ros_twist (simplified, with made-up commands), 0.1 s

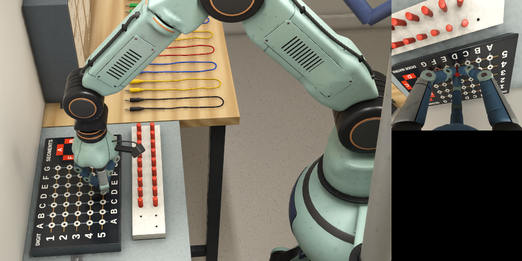R 474 143 67, -1 0 -100, 40 92 -1, 5, tips 0 -10 146, 10 5 146, -10 6 146. Base. Camera 57 838 1036, 20 -67 -72, -96 -29 1

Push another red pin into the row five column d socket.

twist: {linear: {x: 0.001, y: 0.000, z: -0.051}, angular: {x: 0.00, y: 0.00, z: 0.00}}
gripper: {position: 0.000}
thumb: {thumb_x: 0.000, thumb_y: 0.000, thumb_z: 0.000}
index: {index_x: 0.000, index_y: 0.000, index_z: 0.000}
middle: {middle_x: 0.000, middle_y: 0.000, middle_z: 0.000}
cmd_vel: {linear: {x: 0.000, y: 0.000}, angular: {z: 0.00}}
